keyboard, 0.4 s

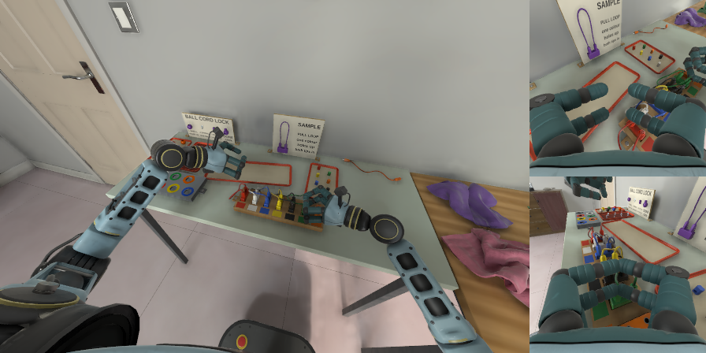R 116 439 335, -78 24 57, 59 0 81, 0, tips 19 -3 110, 19 6 111, -19 5 110, -19 -5 110. L -69 370 443, 74 47 48, 54 0 -84, 21, tips 19 19 109, 19 -19 109, -19 -19 109, -19 19 109. Base. Camera 513, 0 71 71, 100 0 0

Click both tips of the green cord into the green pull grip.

R> thumb 0 -5 5 index 0 9 10 middle 0 9 9 ring 0 -9 9
